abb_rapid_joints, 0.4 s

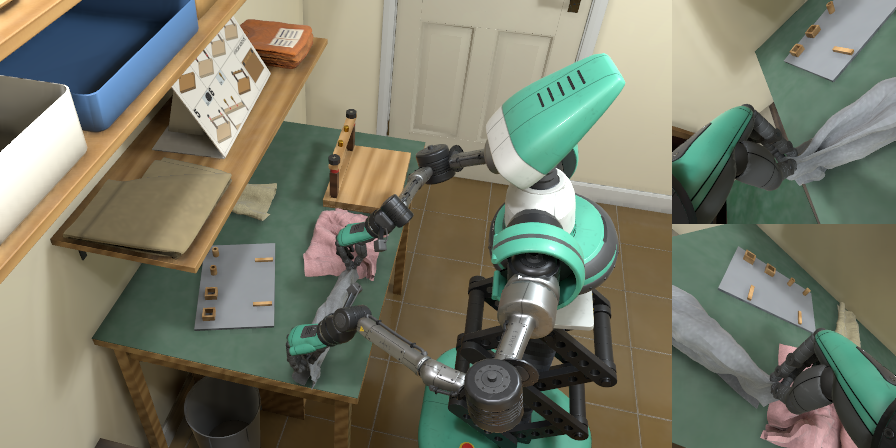R joints 68 20 -71 112 25 -99 75, 477 37 95, 3 1 -100, 100 0 3, 0, tips 16 34 124, 24 45 124, 5 45 124, -13 47 121, -27 49 109. L joints 91 84 -94 118 56 -49 46, 508 335 79, 2 0 -100, -100 2 -2, 0, tips 15 -34 124, 23 -47 124, 4 -48 126, -12 -47 122, -28 -49 110. Torso joints 197. Base. Camera 238 1164 1286, 17 -72 -67, -97 -24 0
T_ROB_R: MoveAbsJ [68.2,19.6,-71.5,112.5,24.8,-99.0,75.4], vmax, fine, tool0;
T_ROB_R: g_MoveTo 0.0;
T_ROB_R: Set_thumb [15.7,34.3,123.6];
T_ROB_R: Set_index [23.5,45.1,124.0];
T_ROB_R: Set_middle [5.0,44.6,124.4];
T_ROB_R: Set_ring [-12.5,46.7,121.5];
T_ROB_R: Set_little [-27.2,49.0,109.3];
T_ROB_L: MoveAbsJ [90.8,84.4,-93.6,118.2,55.7,-48.9,46.0], vmax, fine, tool0;
T_ROB_L: g_MoveTo 0.0;
T_ROB_L: Set_thumb [14.9,-34.0,123.6];
T_ROB_L: Set_index [23.0,-46.6,124.5];
T_ROB_L: Set_middle [3.9,-47.6,125.6];
T_ROB_L: Set_ring [-12.1,-47.4,121.8];
T_ROB_L: Set_little [-28.0,-49.1,109.5];
Set_torso [197.3];
Set_base [0.0,0.0,0.0];

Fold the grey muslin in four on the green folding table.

T_ROB_R: MoveAbsJ [66.6,20.0,-73.0,113.4,23.1,-98.5,76.8], vmax, fine, tool0;
T_ROB_R: Set_thumb [17.2,50.8,117.7];
T_ROB_R: Set_index [19.7,36.8,119.9];
T_ROB_R: Set_middle [5.0,41.1,122.5];
T_ROB_R: Set_ring [-12.5,46.8,121.1];
T_ROB_R: Set_little [-27.1,49.0,109.3];
T_ROB_L: MoveAbsJ [90.3,84.2,-93.8,117.9,55.0,-48.4,46.4], vmax, fine, tool0;
T_ROB_L: Set_thumb [16.9,-52.5,116.8];
T_ROB_L: Set_index [20.1,-36.4,120.3];
T_ROB_L: Set_middle [4.6,-41.4,122.0];
T_ROB_L: Set_ring [-12.1,-47.3,121.8];
T_ROB_L: Set_little [-27.9,-49.0,109.5];
Set_base [0.0,0.1,0.0];
